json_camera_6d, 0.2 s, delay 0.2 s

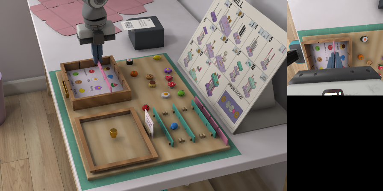R -147 -118 1473, -1 80 60, 95 -18 25, 2. Base. Camera 795, -1 -83 -56
{"arm": {"position": [-0.147, -0.118, 1.473], "rotation": [-0.306, -0.575, 0.759, 0.952, -0.177, 0.250], "gripper": 0.002}, "base": [0.000, 0.000, 0.000]}

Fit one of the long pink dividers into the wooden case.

{"arm": {"position": [-0.151, -0.116, 1.473], "rotation": [-0.292, -0.588, 0.754, 0.956, -0.169, 0.239], "gripper": 0.003}, "base": [0.000, 0.000, 0.000]}
